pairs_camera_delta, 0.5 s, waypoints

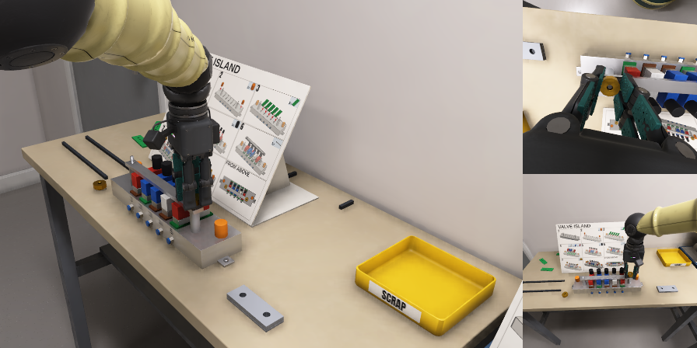R -121 34 937, 0 89 45, -46 -40 79, 26. Camera 570, 0 -89 -45

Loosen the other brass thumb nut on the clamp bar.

position x=+1 y=-3 z=-2 rotation rx=+0.2 ry=-31.2 rz=-15.9 grip=+11
